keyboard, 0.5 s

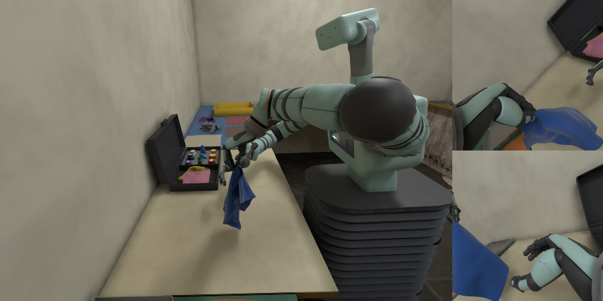R 3 431 757, 6 35 -94, -99 -6 -8, 43, tips 13 12 105, 18 67 106, 3 67 105. L 14 298 604, 0 100 0, 100 0 5, 0, tips 11 -37 104, 18 -42 106, 3 -42 107. Base. Camera 548, -2 38 93, 100 4 0

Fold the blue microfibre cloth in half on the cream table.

R> d2 f1 w1 k9 e4 l4 x1 L> a9 r25 w6 e3
